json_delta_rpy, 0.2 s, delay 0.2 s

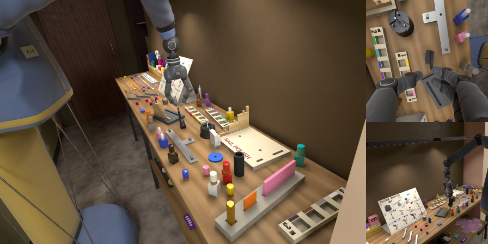R 690 43 959, 0 -1 -100, -100 -1 0, 21, tips 0 -22 177, 15 21 178, -15 21 178. Base. Camera 639 -932 1323, 5 89 -45, 98 -12 -13

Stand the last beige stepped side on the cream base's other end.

{"arm": {"position": {"x": -33.0, "y": 31.6, "z": -1.3}, "rotation": {"roll": -0.1, "pitch": 0.0, "yaw": 9.2}}}
